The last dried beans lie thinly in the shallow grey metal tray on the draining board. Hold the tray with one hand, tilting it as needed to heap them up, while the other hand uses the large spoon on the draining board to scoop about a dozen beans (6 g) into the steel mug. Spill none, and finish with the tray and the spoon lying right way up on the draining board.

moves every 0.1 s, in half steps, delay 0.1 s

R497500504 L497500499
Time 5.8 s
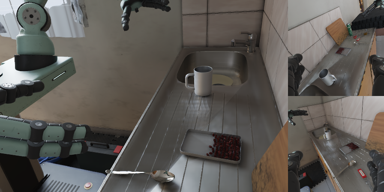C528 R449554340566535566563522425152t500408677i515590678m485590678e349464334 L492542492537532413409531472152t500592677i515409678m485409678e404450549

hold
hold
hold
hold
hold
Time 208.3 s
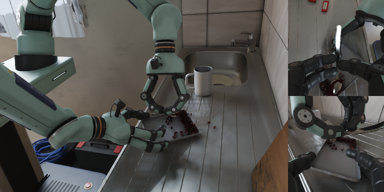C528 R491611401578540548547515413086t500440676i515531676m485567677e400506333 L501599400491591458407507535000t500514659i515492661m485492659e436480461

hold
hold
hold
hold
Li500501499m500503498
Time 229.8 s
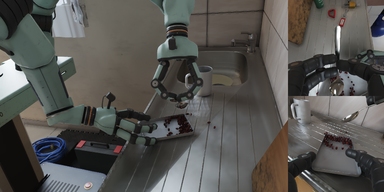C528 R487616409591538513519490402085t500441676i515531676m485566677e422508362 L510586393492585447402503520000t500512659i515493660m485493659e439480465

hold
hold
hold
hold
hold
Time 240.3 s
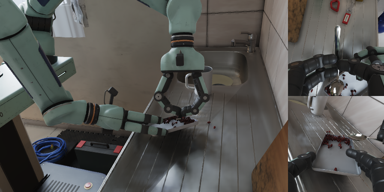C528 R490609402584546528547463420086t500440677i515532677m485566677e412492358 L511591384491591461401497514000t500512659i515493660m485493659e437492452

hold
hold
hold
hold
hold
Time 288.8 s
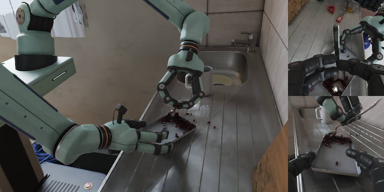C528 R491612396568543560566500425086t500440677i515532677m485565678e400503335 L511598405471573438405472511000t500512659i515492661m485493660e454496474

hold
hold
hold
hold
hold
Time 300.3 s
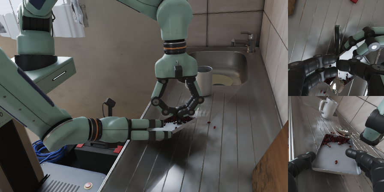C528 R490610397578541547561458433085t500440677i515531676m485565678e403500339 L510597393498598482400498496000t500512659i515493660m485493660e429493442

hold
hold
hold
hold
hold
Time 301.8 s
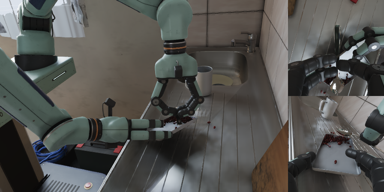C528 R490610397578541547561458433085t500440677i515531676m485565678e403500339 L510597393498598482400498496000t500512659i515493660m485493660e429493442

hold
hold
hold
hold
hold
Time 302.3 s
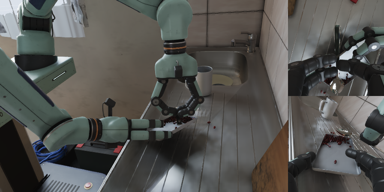C528 R490610397578541547561458433085t500440677i515531676m485565678e403500339 L510597393498598482400498496000t500512659i515493660m485493660e429493442

hold
hold
hold
hold
hold
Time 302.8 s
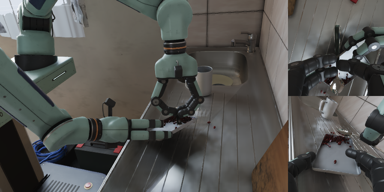C528 R490610397578541547561458433085t500440677i515531676m485565678e403500339 L510597393498598482400498496000t500512659i515493660m485493660e429493442

hold
hold
hold
hold
hold
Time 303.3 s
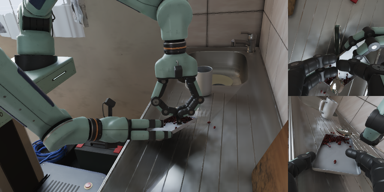C528 R490610397578541547561458433085t500440677i515531676m485565678e403500339 L510597393498598482400498496000t500512659i515493660m485493660e429493442

hold
hold
hold
L501496502497498499500
R497502504502498499500 L505494502494494501500
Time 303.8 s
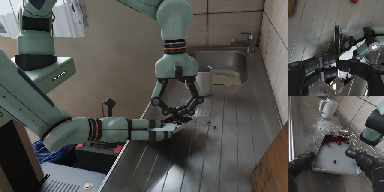C528 R490610397578541547561458433085t500440677i515531676m485565678e403500339 L510597393498598481400498496000t500512659i515493660m485493660e429493442

R497502504504498503500 L510490502490490503500
R497502504507500505500 L514486502487486504500
R496500502511500508500m500464498 L516482501485484505500
R496502502514500511500e504528489 L516482501485482505500
R498502501515500513500 L516482501485482505500
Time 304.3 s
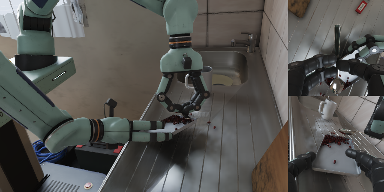C528 R490610397576542549563466431085t500440677i515531676m485565678e402500338 L514593392497596471401493485000t500512659i515493660m485493660e432492446

R498502501517500512500 L514484502482482504500
R498502501517500512500 L510488506479482502500
R496502502515500513500 L508492512478484500500
R497500504515500513500 L500496513474486497500
R498502501517502512500 L497502517471486494500
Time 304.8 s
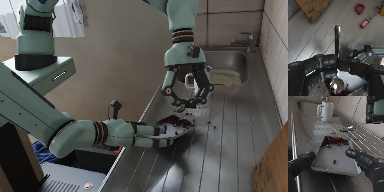C528 R491611396571543556566486426085t500440677i515531676m485565678e399502335 L517590393501588452405486471000t500512659i515493660m485493660e436485456

R498502501517502512500 L494504521470486493500
R498502501516500510500m500462497 L494504519470486493500e543520542
R498502501514500511500 L494504519471486494500e545524543
R496504502514500511500m500463498 L492506520471486494500
R497502504511500508500 L494504519475486494500
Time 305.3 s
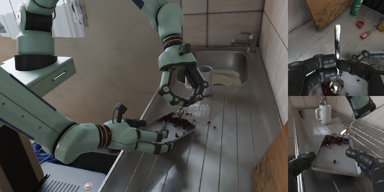C528 R491611396567543560566502425085t500440677i515531676m485565678e399503333 L517591396512574434408483464000t500512659i515493660m485493660e440479468

R497502504507502505500 L494504514479490494500
L494502505488494497500
Re515526504 L495502504493498499500
hold
hold
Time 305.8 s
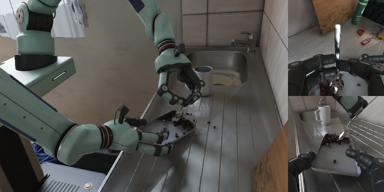C528 R491612396566543562565508425085t500440677i515531676m485565678e399504333 L517592399519565426410481461000t500512659i515493660m485493660e445478479

hold
hold
hold
hold
hold
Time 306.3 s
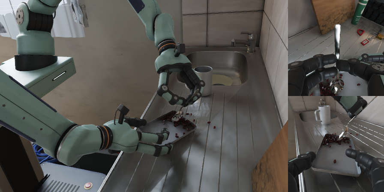C528 R491611396566542562565507425085t500440677i515531676m485565678e398505332 L516591398518565426410481461000t500512659i515493660m485493660e445478480

hold
hold
hold
hold
hold
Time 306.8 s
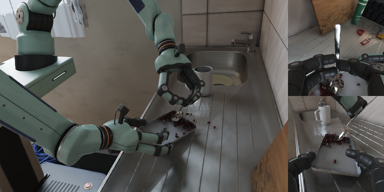C528 R491611396566542562565507425085t500440677i515531676m485565678e398505332 L516591398518565426410481461000t500512659i515493660m485493660e445478480

hold
hold
hold
hold
hold
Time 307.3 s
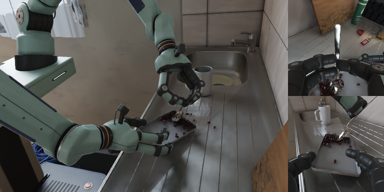C528 R491611396566542562565507425085t500440677i515531676m485565678e398505332 L516591398518565426410481461000t500512659i515493660m485493660e445478480

hold
hold
hold
hold
hold
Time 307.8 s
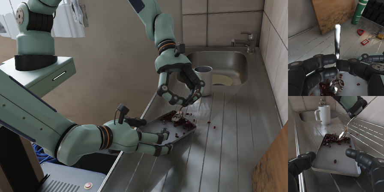C528 R491611396566542562565507425085t500440677i515531676m485565678e398505332 L516591398518565426410481461000t500512659i515493660m485493660e445478480

hold
hold
hold
hold
hold
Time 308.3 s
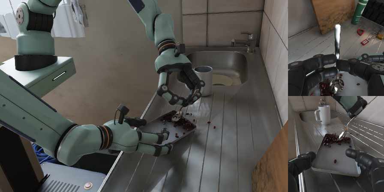C528 R491611396566542562565507425085t500440677i515531676m485565678e398505332 L516591398518565426410481461000t500512659i515493660m485493660e445478480

hold
L492504502
L488506503
L485508505
L485508505498500501500
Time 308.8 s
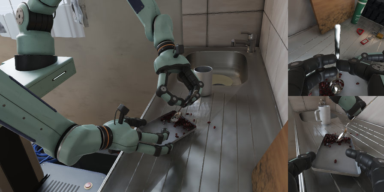C528 R491611396566542562565507425085t500440677i515531676m485565678e398505332 L515592399518565426410481461000t500512659i515493660m485493660e445478480

L488508503
L493508504
L495508503
L495508503
hold
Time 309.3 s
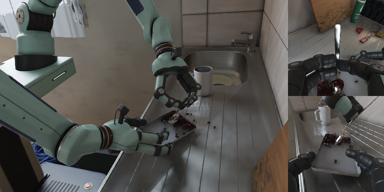C528 R491611396566542562565507425085t500440677i515531676m485565678e398505332 L514594399518564426410480461000t500512659i515493660m485493660e445479480

hold
hold
hold
hold
L495502509
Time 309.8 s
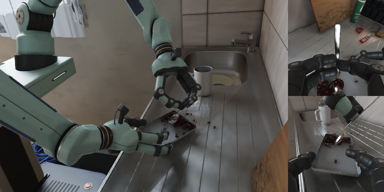C528 R491612396566542562565507425085t500440677i515531676m485565678e398505332 L514594399518564426410480461000t500512659i515493660m485493660e445479480

L495500518
L495498522
L494498525
L492498524
L491498522
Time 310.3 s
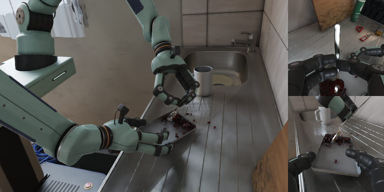C528 R491611396566542562565507425085t500440677i515531676m485565678e398505332 L513594404518564426410480461000t500513659i515493660m485493660e445477483

L490498520499496498500
L492500520499492498500
L491500518502492499500
L491500513502492499500
L491500509
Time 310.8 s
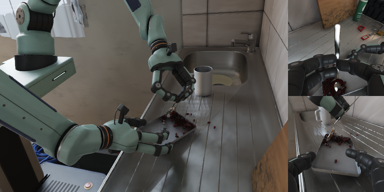C528 R491611396566542562565507425085t500440677i515531676m485565678e398505332 L512593409523565427412481456000t500513659i515493660m485493660e444474486

hold
hold
hold
L496502500
hold
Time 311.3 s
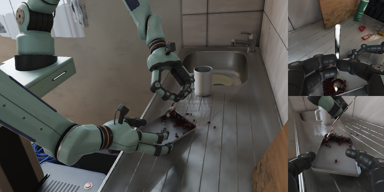C528 R491611396566542562565507425085t500440677i515531676m485565678e398505332 L512593409523565428413481455000t500513659i515493660m485493660e444474486

hold
hold
hold
hold
hold
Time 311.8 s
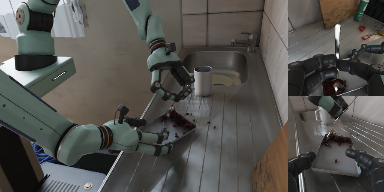C528 R491611396566542562565507425085t500440677i515531676m485565678e398505332 L512593409523565428412481455000t500513659i515493660m485493660e444474486

hold
hold
hold
L496502500500498500500
L497504499503498501500
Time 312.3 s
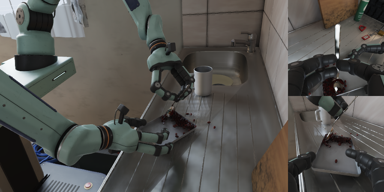C528 R491611396566542562565507425085t500440677i515531676m485565678e398505332 L512593409523565428413481455000t500513659i515493660m485493660e443474486

L496504497505500502500
L498504496505500502500
L499504498505498502500
L499504498504498503500
L496506497504500503500
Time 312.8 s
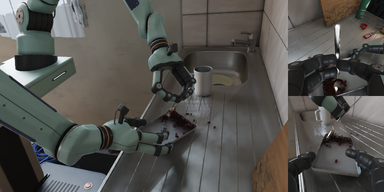C528 R491611396566542562565507425085t500440677i515531676m485565678e398505332 L513594408522569431414481453000t500513659i515493660m485493660e442473483

L496506497506500504500
L498504496506500504500
L498504496505500502500
L499504498505500502500
L499504498505498502500
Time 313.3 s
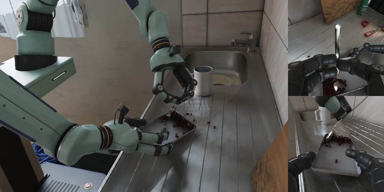C528 R491611396566542562565507425085t500440677i515531676m485565678e398505332 L513595407520573435414481453000t500513659i515493660m485493660e441474479

L498504496504498503500
L498504496504500503500
L501504497505500502500
L501504497505498502500
L499504498505498502500
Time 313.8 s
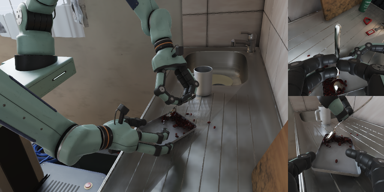C528 R491611396566542562565507425085t500440677i515531676m485565678e398505332 L514596406518577438415481452000t500513659i515493660m485493660e440474476

L499504498505498502500
L499504498505500502500
L498504496505500502500
L499504498505498502500
L499504498505498502500
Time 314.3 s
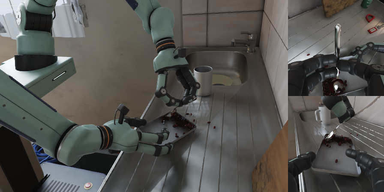C528 R491611396566542562565507425085t500440677i515531676m485565678e398505332 L514597405516580443415482450000t500513659i515493660m485493660e438475470

L499504498504500503500
L501504497504500503500
L501504497505498502500
L499504498505498502500
L499504498505500502500
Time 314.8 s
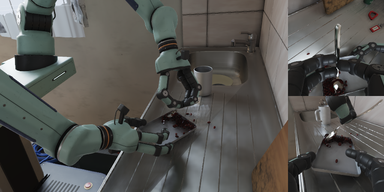C528 R491611396566542562565507425085t500440677i515531676m485565678e398505332 L515598404514584447416482448000t500513659i515493660m485493660e436477464

L499504498506500504500
L501504497506498504500
L501504497505498502500
L499504498505500502500
L499502498505500502500
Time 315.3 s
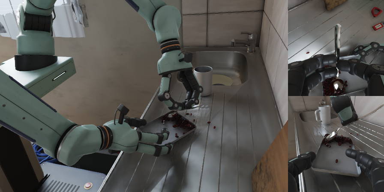C528 R491611396566542562565507425085t500440677i515531676m485565678e398505332 L515599403512587452417482447000t500513659i515493660m485493660e435480460

L499504498505498502500
L500504500505498502500
L502504499505500502500
L499504498506500504500
L499504498
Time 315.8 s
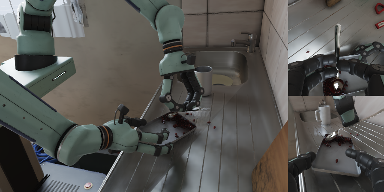C528 R491611396566542562565507425085t500440677i515531676m485565678e398505332 L516600403510590457418483446000t500513659i515493660m485493660e434482456

L499504498505500502500
L500504500505498502500
L499504498506498504500
L499504498506498504500
L500504500505500502500
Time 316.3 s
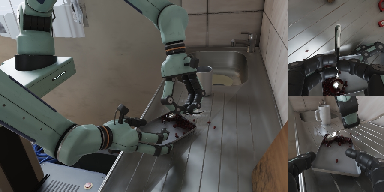C528 R491611396566542562565507425085t500440677i515531676m485565678e398505332 L516601402507592462419483444000t500513659i515493660m485493660e433486452

L500504500505500502500
L500504500505500502500
L499504498505500502500
L499502498504500503500
hold
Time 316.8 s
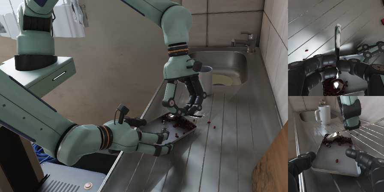C528 R491611396566542562565507425085t500440677i515531676m485565678e398505332 L517603401505594467419484444000t500513659i515493660m485493660e433489449

hold
hold
hold
hold
hold
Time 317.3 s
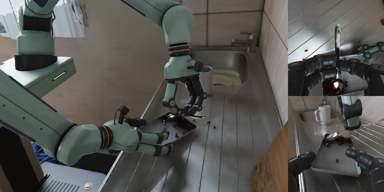C528 R491611396566542562565508425085t500440677i515531676m485565678e398505332 L517603401504594467419484443000t500513659i515493660m485493660e433490448

hold
hold
hold
hold
hold
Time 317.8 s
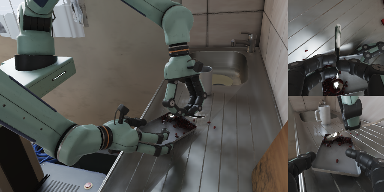C528 R491611396566542562565508425085t500440677i515531676m485565678e398505332 L517603401504594467419484443000t500513659i515493660m485493660e433490448

hold
hold
hold
hold
hold
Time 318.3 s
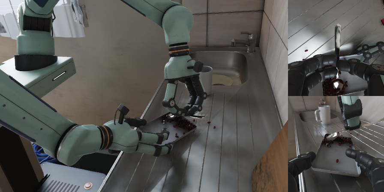C528 R491611396566542562565508425085t500440677i515531676m485565678e398505332 L517603401504594467419484443000t500513659i515493660m485493660e433490448

hold
hold
hold
hold
hold
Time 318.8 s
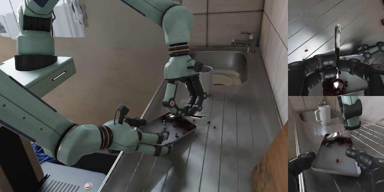C528 R491611396566542562565508425085t500440677i515531676m485565678e398505332 L517603401504594467419484443000t500513659i515493660m485493660e433490448

hold
hold
hold
hold
hold
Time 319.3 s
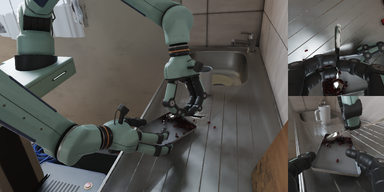C528 R491611396566542562565508425085t500440677i515531676m485565678e398505332 L517603401504594467419484443000t500513659i515493660m485493660e433490448

hold
hold
hold
hold
hold
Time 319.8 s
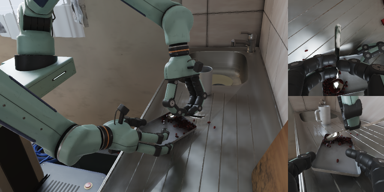C528 R491611396566542562565508425085t500440677i515531676m485565678e398505332 L517603401504594467419484443000t500513659i515493660m485493660e433490448

hold
hold
hold
hold
hold
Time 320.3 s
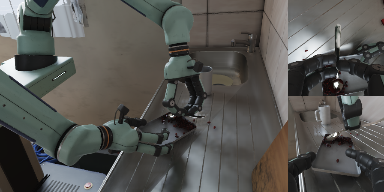C528 R491611396566542562565508425085t500440677i515531676m485565678e398505332 L517603401504594467419484443000t500513659i515493660m485493660e433490448

hold
hold
hold
hold
hold
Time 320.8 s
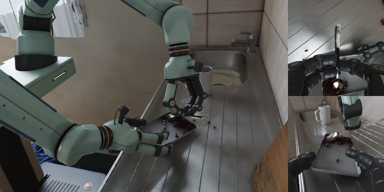C528 R491611396566542562565508425085t500440677i515531676m485565678e398505332 L517603401504594467419484443000t500513659i515493660m485493660e433490448

hold
hold
hold
hold
hold
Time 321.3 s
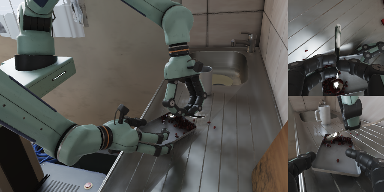C528 R491611396566542562565508425085t500440677i515531676m485565678e398505332 L517603401504594467419484443000t500513659i515493660m485493660e433490448

hold
hold
hold
hold
hold
